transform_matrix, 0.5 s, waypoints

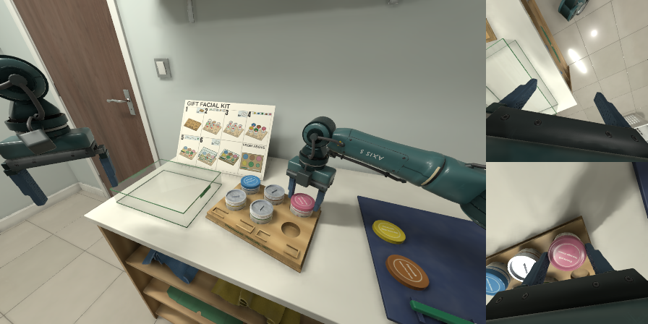R 498 -172 59, 1 -1 -100, -68 -73 0, 68. L 397 350 174, 0 0 -100, -50 87 0, 110. Base. Camera 118 1 399, 87 1 -49, 1 -100 0
right matrix: 0.733 -0.680 0.009 0.498 -0.680 -0.733 -0.006 -0.172 0.011 -0.001 -1.000 0.059; gripper: 0.068
left matrix: -0.867 -0.499 -0.002 0.397 -0.499 0.867 0.002 0.350 0.000 0.003 -1.000 0.174; gripper: 0.110
base: 0.000 0.000 0.000

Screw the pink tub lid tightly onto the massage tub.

right matrix: 0.208 -0.978 0.005 0.498 -0.978 -0.208 -0.004 -0.173 0.005 -0.004 -1.000 0.047; gripper: 0.058
left matrix: -0.867 -0.499 -0.004 0.399 -0.499 0.867 0.003 0.350 0.002 0.004 -1.000 0.174
